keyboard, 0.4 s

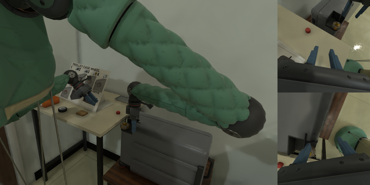R 4 500 819, 0 100 0, 6 0 -100, 80. L -247 449 986, 71 70 -11, -14 0 -99, 34. Base. Camera 559, 2 35 94, 100 -7 0

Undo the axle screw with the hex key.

R> d6 w12 e1
